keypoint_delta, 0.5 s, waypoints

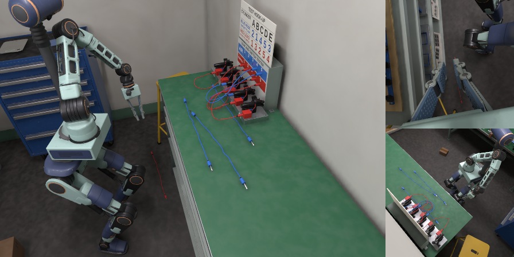R -368 1004 1340, 20 94 -28, -91 7 -41, 20. Base. Camera 1772, -4 64 77, 100 6 0

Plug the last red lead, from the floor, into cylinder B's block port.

R500618500
